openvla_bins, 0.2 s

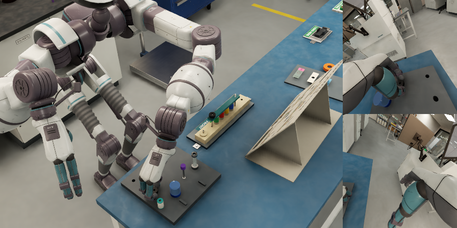R -271 155 1065, 7 72 69, 30 64 -71, 119, tips 21 -14 152, 30 130 154, 6 130 155. L -58 251 1317, 5 73 69, 42 -64 65, 20, tips 22 -37 153, 34 -77 155, 9 -78 154. Base. Camera 1116, -7 -73 -68

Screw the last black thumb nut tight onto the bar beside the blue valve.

128 128 128 128 128 128 255 128 128 128 128 128 128 128 128 128 128 128 128 128 128 128 27 128 126 128 128 130 128 128 130 128 128 128 128
